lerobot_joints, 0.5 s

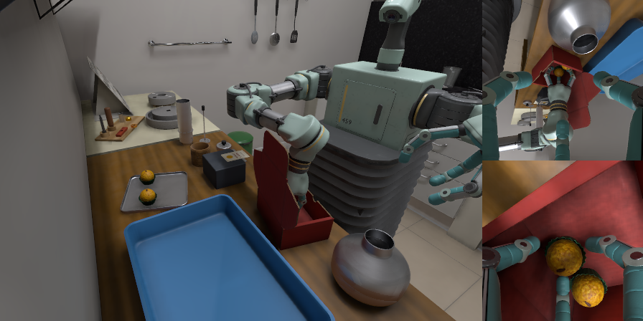R joints 88 6 -91 98 -141 118 131, 470 30 29, 16 -11 -98, -17 98 -14, 61, tips 0 -39 146, 33 20 146, -33 20 146. L joints 93 79 -57 123 -93 102 65, 374 290 250, 26 -50 -82, 73 66 -17, 81, tips 0 49 147, 42 -24 147, -42 -24 147. Torso joints 277. Base. Camera 884 399 503, -53 -69 -50, -80 60 2
{"right_j1.pos": 88.0, "right_j2.pos": 5.9, "right_j3.pos": -90.9, "right_j4.pos": 97.7, "right_j5.pos": -141.4, "right_j6.pos": 117.9, "right_j7.pos": 131.2, "right_grip.pos": 43, "right_thumb_x.pos": 0.0, "right_thumb_y.pos": -38.9, "right_thumb_z.pos": 146.4, "right_index_x.pos": 33.2, "right_index_y.pos": 19.8, "right_index_z.pos": 146.2, "right_middle_x.pos": -33.0, "right_middle_y.pos": 19.5, "right_middle_z.pos": 146.0, "left_j1.pos": 93.2, "left_j2.pos": 79.1, "left_j3.pos": -57.4, "left_j4.pos": 123.2, "left_j5.pos": -93.0, "left_j6.pos": 102.4, "left_j7.pos": 64.9, "left_grip.pos": 57, "left_thumb_x.pos": 0.0, "left_thumb_y.pos": 49.1, "left_thumb_z.pos": 146.9, "left_index_x.pos": 42.0, "left_index_y.pos": -24.3, "left_index_z.pos": 146.5, "left_middle_x.pos": -42.1, "left_middle_y.pos": -24.2, "left_middle_z.pos": 146.5, "t1.pos": 276.6, "forward.pos": 0.0, "left.pos": 0.0, "turn_left.pos": 0.0}

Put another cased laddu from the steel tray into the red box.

{"right_j1.pos": 93.3, "right_j2.pos": 5.8, "right_j3.pos": -88.4, "right_j4.pos": 98.7, "right_j5.pos": -137.7, "right_j6.pos": 121.5, "right_j7.pos": 129.9, "right_grip.pos": 43, "right_thumb_x.pos": 0.0, "right_thumb_y.pos": -39.0, "right_thumb_z.pos": 146.4, "right_index_x.pos": 33.1, "right_index_y.pos": 20.0, "right_index_z.pos": 146.2, "right_middle_x.pos": -32.7, "right_middle_y.pos": 19.2, "right_middle_z.pos": 145.9, "left_j1.pos": 93.2, "left_j2.pos": 79.2, "left_j3.pos": -57.4, "left_j4.pos": 123.2, "left_j5.pos": -93.0, "left_j6.pos": 102.4, "left_j7.pos": 64.9, "left_grip.pos": 58, "left_thumb_x.pos": 0.0, "left_thumb_y.pos": 49.9, "left_thumb_z.pos": 147.0, "left_index_x.pos": 42.7, "left_index_y.pos": -24.6, "left_index_z.pos": 145.9, "left_middle_x.pos": -42.7, "left_middle_y.pos": -24.6, "left_middle_z.pos": 145.9, "t1.pos": 276.6, "forward.pos": 0.0, "left.pos": 0.1, "turn_left.pos": 0.0}
